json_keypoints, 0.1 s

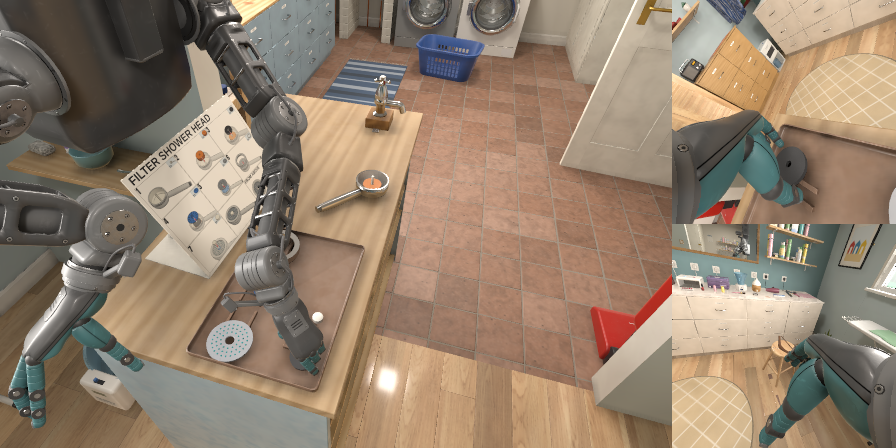R 312 -455 267, 32 -24 -92, -50 -86 5, 96, tips 15 -12 123, 21 106 124, 4 106 125, -13 107 122. L 481 -193 26, -1 21 -98, -85 51 12, 45, tips 15 -5 125, 15 -88 125, 7 -44 74, -10 -40 66. Base. Camera 696 -547 784, -27 67 -69, 93 38 0
{"right": {"points": [273.7, -425.5, 376.6, 341.3, -404.6, 263.6, 283.1, -504.7, 269.8], "thumb": [14.9, -12.0, 123.1], "index": [21.1, 105.6, 124.2], "middle": [3.9, 106.3, 125.3], "ring": [-12.5, 106.7, 121.6]}, "left": {"points": [482.3, -218.7, 143.5, 453.0, -176.7, 30.1, 508.8, -210.0, 22.3], "thumb": [14.9, -5.2, 124.7], "index": [14.8, -87.6, 125.4], "middle": [6.7, -43.7, 73.8], "ring": [-9.7, -40.4, 66.1]}, "base": [0.0, 0.0, 0.000]}

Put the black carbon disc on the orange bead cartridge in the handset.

{"right": {"points": [273.7, -425.5, 376.6, 341.3, -404.5, 263.7, 283.1, -504.7, 269.8]}, "left": {"points": [482.6, -218.6, 138.0, 453.5, -176.8, 24.6, 508.9, -209.8, 16.8], "thumb": [14.8, -6.0, 124.7], "index": [14.8, -87.8, 125.4], "middle": [6.7, -44.0, 73.2], "ring": [-9.8, -40.6, 65.7]}, "base": [0.0, -0.3, 0.000]}
